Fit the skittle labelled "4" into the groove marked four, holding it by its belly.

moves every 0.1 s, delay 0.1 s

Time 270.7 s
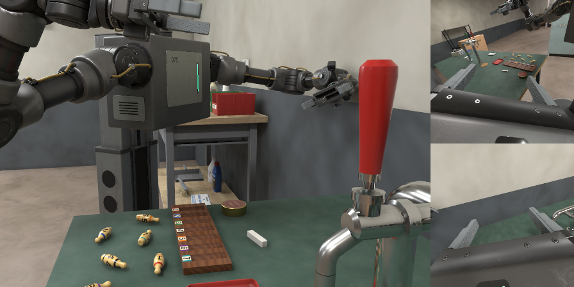C511 R496480402598516489490490401110e394519416 L580520522441512420431544557110e585511637

hold
R498504499500501501500
R495510498501502502500
R491521496502503503500
R486533494503505505500e487517512
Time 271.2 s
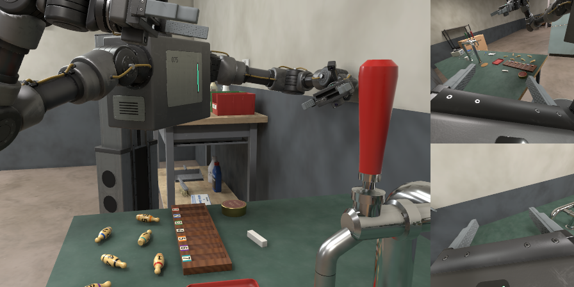C511 R495483401598517487489491401110e394520416 L580520522441512420431543557110e585511637

R481542493504507507500e476515518
R478547493504507508491e471513522
R477550495504508508500e472514524
R477551496504508509477e472513525
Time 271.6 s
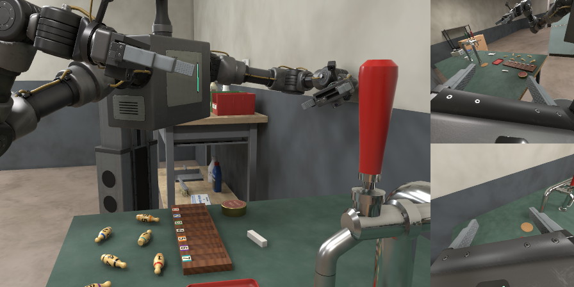C511 R486501398594528479480495402110e386528423 L580520522441512420431544557110e585511637

R477550497505508509500e475512524
R476550499505508508480e475510526
R475550501505508508500e478512527
R475550504504508509487e481512527
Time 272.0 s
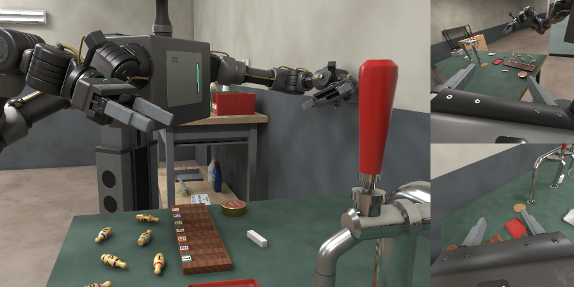C511 R476523398587540471469498405074e375533434 L580520522441512420431543557110e585512637

R476549506504508509500e482511527
R476549508505508508487e484513528
R475548509505508508500
R475548511504508509497
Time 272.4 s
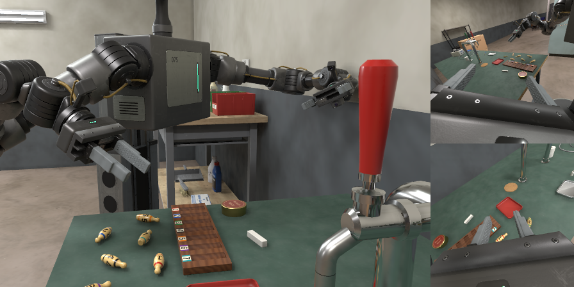C511 R466544400577552464458500409048e367539446 L580520522441512420431543557110e585511637

R475548513504507508500
R476546516504506506500
R477542517503504505500
R479539517501503503500
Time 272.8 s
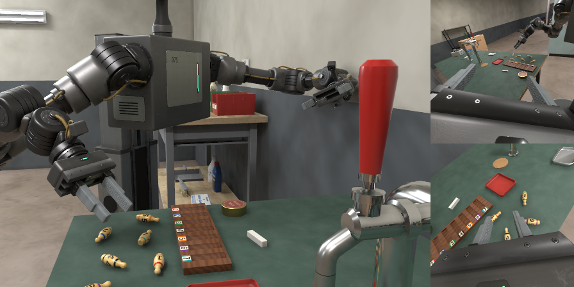C511 R455564406568562460449500414045e364547461 L580520522441512420431543557110e585511637

R484531514
R489521510
R494511506
R497505502
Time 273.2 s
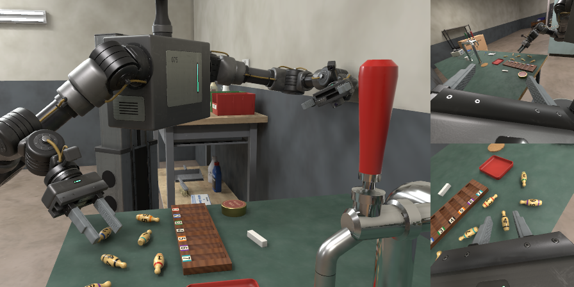C511 R449575412566563459447500415045e363556477 L580520522441512420431544557110e585511637

hold
R500500500
hold
R501502500
R502506498
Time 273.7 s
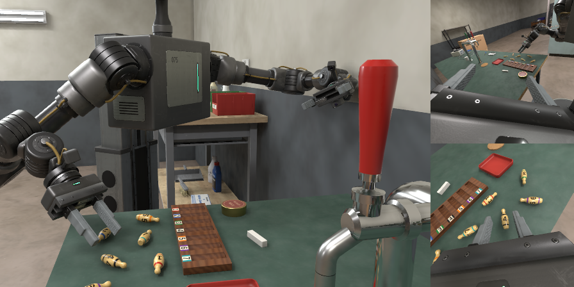C511 R449576412566563459448500415045e364557479 L580520522441512420431543557110e585511637

R504512496
R506518495
R507519496501500500500
R506515496
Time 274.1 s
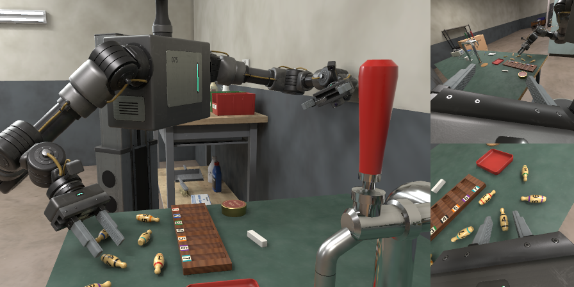C511 R451582410566563459448500415045e367560480 L580520522441512420431543557110e585511637

R504510497
R502507499
hold
hold
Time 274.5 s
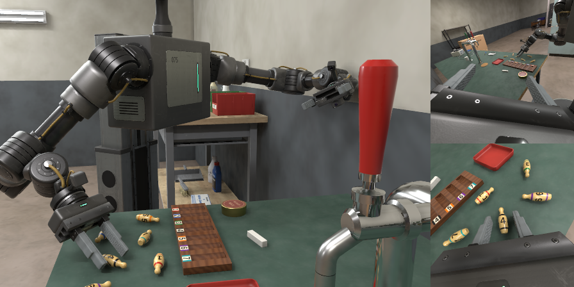C511 R452586409566564460448501415045e370564480 L580520522441512420431543557110e585511637

R500500500500500501470
hold
R500500500500500500500
hold
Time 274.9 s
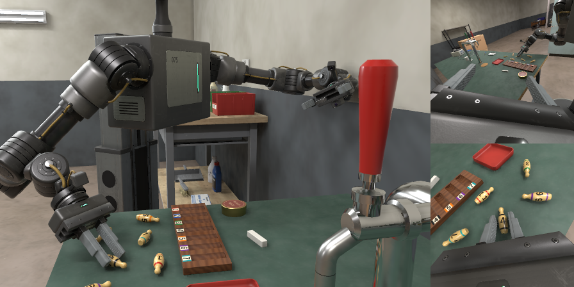C511 R452586409565564460448500415020e370564480 L580520522441512420431543557110e585511637

hold
R500497500
R500492500
R500484500
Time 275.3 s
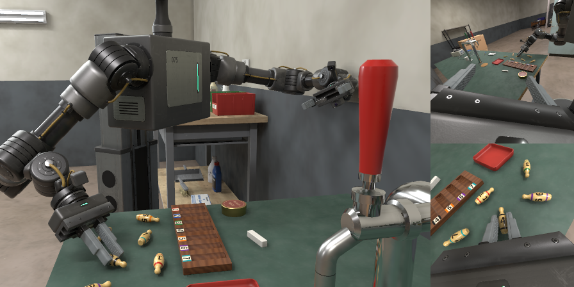C511 R452585409566564460448500415019e370563480 L580520522441512420431543557110e585511637

R500476500
R500476500
R500483500
R500490500
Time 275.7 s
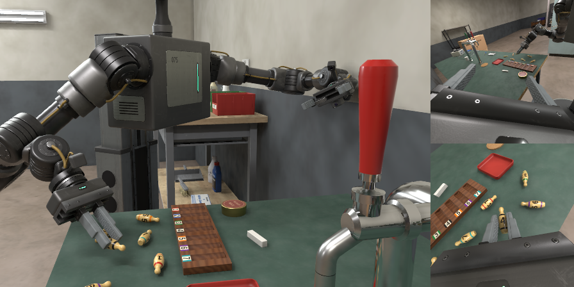C511 R452577409565564460448500415019e366558474 L580520522441512420431544557110e585511637

hold
hold
R501500500
R504500503500498500500
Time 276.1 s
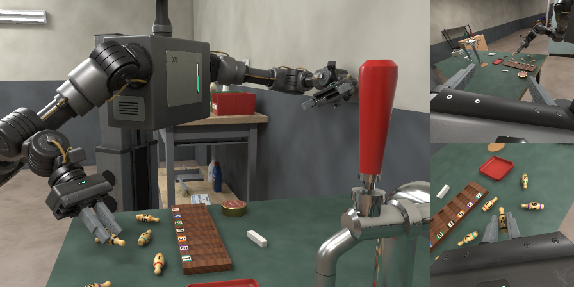C511 R452575409566564460448500415019e365556473 L580520522441512420431543557110e585511637

R508499507500495500500e497494496
R515499513500491500500e494489492
R521499518500487499500e498491488
R526500522500485499500
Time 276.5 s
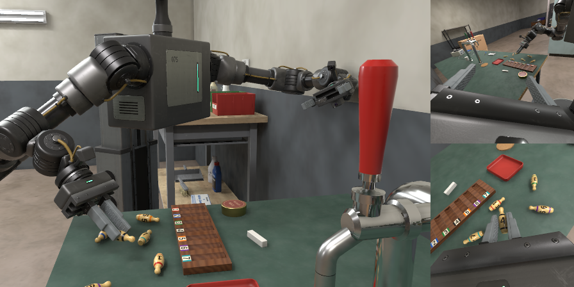C511 R457575413569564466456500410019e364553470 L580520522441512420431544557110e585511637

R529499525500483499500
R530499526500482499500
R529499526500482499500
R529499526500482499500
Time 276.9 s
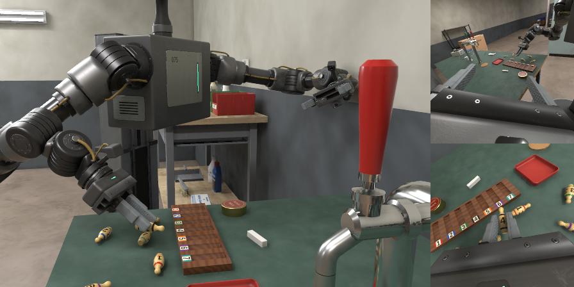C511 R469575424576563484479500402019e367553463 L580520522441512420431543557110e585511637

R529500526500482500500
R528501526500483500500
R528503525500483499500
R527506524500486499500
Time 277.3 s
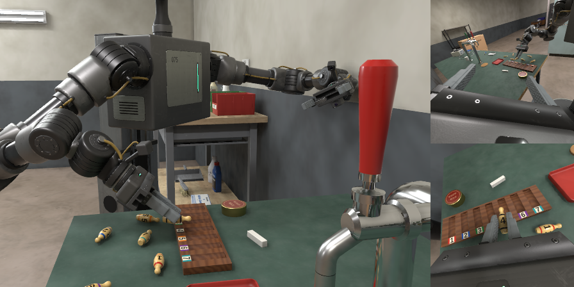C511 R482575435578563504505500400019e373552452 L580520522441512420431543557110e585511637

R525509522500490499500
R517511515500495500500
R510510509500498500500
R504506504
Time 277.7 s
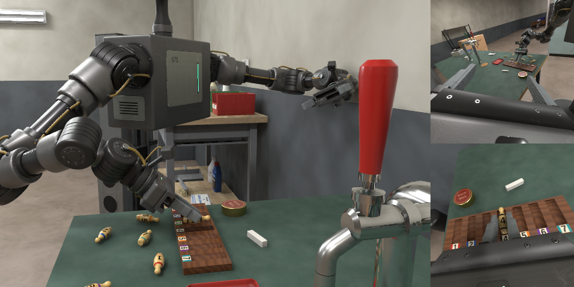C511 R491579442577562513517500402019e382556447 L580520522441512420431543557110e585511637

hold
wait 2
R500501500
R499503500
R499505500
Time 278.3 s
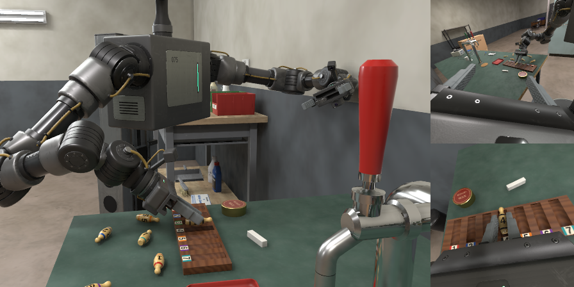C511 R492580443577562514518500402019e383557447 L580520522441512420431543557110e585511637

R500506500500501501500
R500506500
R500505500
R500504501
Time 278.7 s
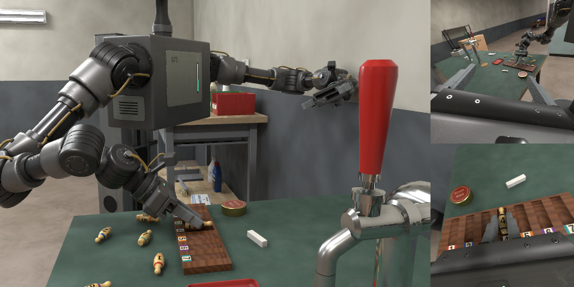C511 R492583443577563513517500401019e383558449 L580520522441512420431543557110e585511637

R500503501
hold
hold
hold
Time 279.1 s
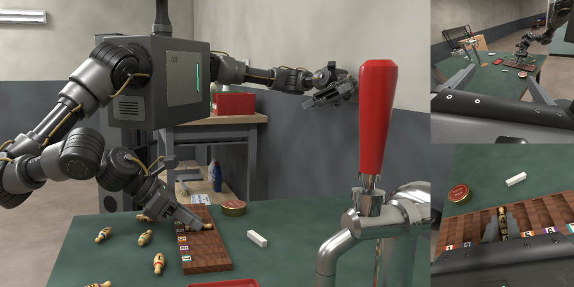C511 R492584443577563513517500401019e383559450 L580520522441512420431543557110e585511637

R500500500500500500517
R500499500
R499495500
R497489499
R493480499
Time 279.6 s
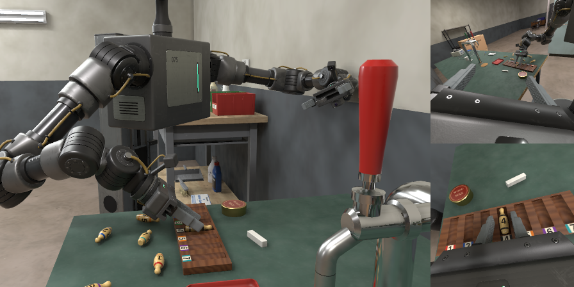C511 R491583443577563513517500401036e383559449 L580520522441512420431543557110e585511637

R489471498
R484464497
R481462497e481467487
R485472498e483471491
